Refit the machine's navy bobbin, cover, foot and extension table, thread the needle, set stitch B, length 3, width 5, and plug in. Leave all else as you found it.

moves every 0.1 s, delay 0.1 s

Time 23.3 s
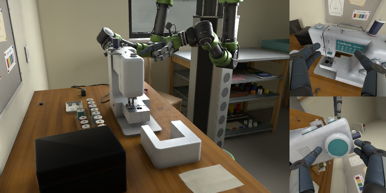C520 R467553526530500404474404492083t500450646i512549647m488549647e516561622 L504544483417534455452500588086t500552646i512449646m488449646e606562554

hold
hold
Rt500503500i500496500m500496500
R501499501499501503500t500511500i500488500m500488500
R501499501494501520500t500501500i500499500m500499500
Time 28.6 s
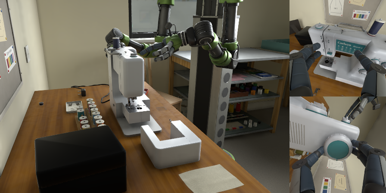C520 R468553525529500404544411514063t500460645i512540646m488540646e526563627 L504544483417534455452500588086t500552646i512449646m488449646e606562555

R502499501479500568500
R502499502483501556500
R501500502488501536500
Rt500510499i500494499m500494499
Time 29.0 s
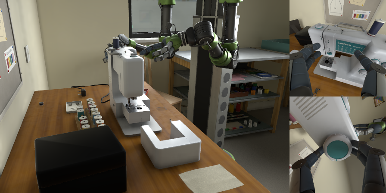C520 R468553525530501404589463527063t500459645i512539647m488539646e534563633 L504544483417534455452500588086t500552646i512449646m488449646e606562554

R501500501497501507500t500501500i500501500m500501500
Rt500499500i500502500m500502500
Rt500498500i500503500m500503500
Rt500497500i500503500m500503500
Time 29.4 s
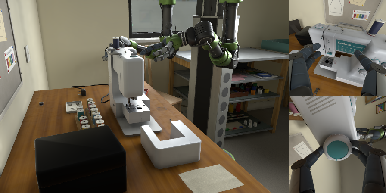C520 R468553525528500404593474527067t500457645i512541647m488541646e536563635 L504544483417534455452500588086t500552646i512449646m488449646e606562554

Rt500493500i500507500m500507500
Rt500493500
Rt500496500
hold
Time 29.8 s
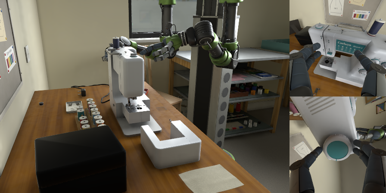C520 R468553525528500404593474527080t500450645i512547647m488547647e536563635 L504544483417534455452500588086t500552646i512449646m488449646e606562554

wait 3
R498499511
R494499522
R491499531
R491499532
